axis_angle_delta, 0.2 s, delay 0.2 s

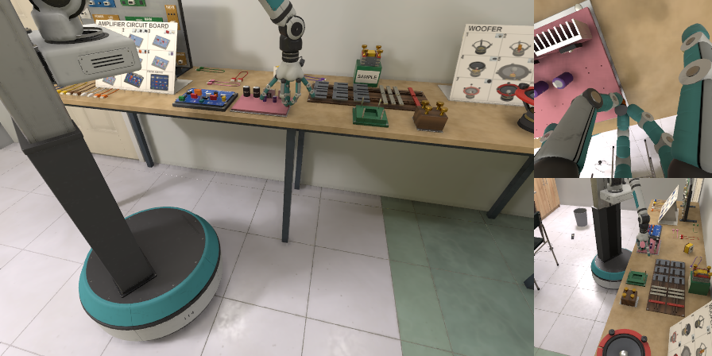R 636 -214 827, 0 -1 -100, -61 -79 0, 14, tips 0 -15 147, 102 -33 138, 8 11 146, -10 14 146, -101 -33 138. Base. Camera -81 -889 1239, 52 58 -63, 74 -67 -1

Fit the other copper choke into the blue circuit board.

position: 0.0 0.0 0.8; gripper: 0.0; thumb: 0.0 0.3 -0.1; index: 0.0 0.0 0.0; middle: -0.1 -0.2 -0.1; ring: 0.0 -0.1 0.0; little: 0.0 0.0 0.0
